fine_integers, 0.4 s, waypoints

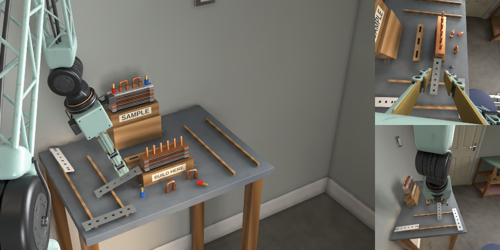R 559 -389 899, -3 -33 -94, -100 7 1, 44. Base. Camera -597 18 1795, 74 -41 -53, -49 -87 -1
55854,-38872,89936,19592,-20957,3216,4442,0,0,0

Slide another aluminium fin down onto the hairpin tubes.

55921,-38170,87344,19931,-21270,3470,4441,-16,0,-1
